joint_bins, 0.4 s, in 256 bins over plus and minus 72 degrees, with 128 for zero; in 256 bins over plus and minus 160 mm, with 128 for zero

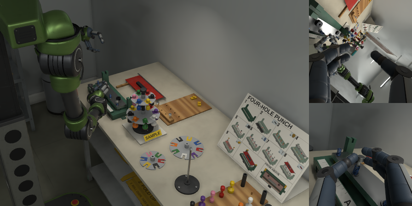R joints -50 7 68 89 -31 -28, 451 295 904, 71 71 4, 63 -66 41, 8, tips 0 -13 145, 12 11 145, -12 13 147. L joints 53 29 62 107 -105 126, 518 455 1057, 27 -91 -31, 58 -11 81, 40, tips 0 29 146, 12 -28 146, -12 -28 147. Torso joints 675. Base. Camera -256 -1315 2038, 45 68 -58, 84 -53 2

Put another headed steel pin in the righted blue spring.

128 129 126 130 128 125 0 128 128 128 128 128 128 128 128 128 128 128 128 128 128 128 80 128 128 128 128 128 128 128 128 128 128 128 128 128
